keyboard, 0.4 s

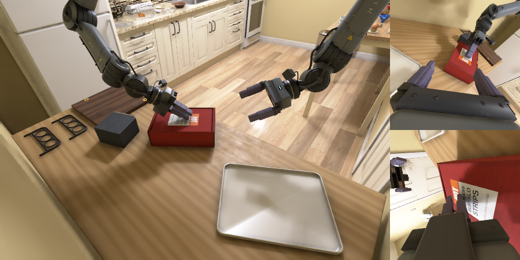R -55 474 660, 81 59 -6, -59 81 -2, 12. L 150 400 589, -93 37 -3, -13 -25 96, 94. Base. Camera 1430, -4 64 77, 100 6 0

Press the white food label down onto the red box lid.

R> d38 r1 s2
